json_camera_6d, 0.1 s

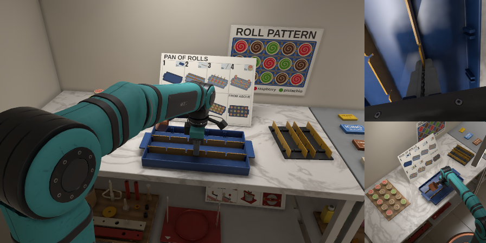R 51 107 921, -2 85 52, -11 52 -85, 2. Base. Camera 599, 2 -85 -52
{"arm": {"position": [0.051, 0.107, 0.921], "rotation": [0.994, 0.075, -0.085, -0.112, 0.518, -0.848], "gripper": 0.002}, "base": [0.000, 0.000, 0.000]}

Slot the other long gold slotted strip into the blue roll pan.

{"arm": {"position": [0.051, 0.108, 0.922], "rotation": [0.994, 0.076, -0.085, -0.112, 0.517, -0.849], "gripper": 0.017}, "base": [0.000, 0.000, 0.000]}
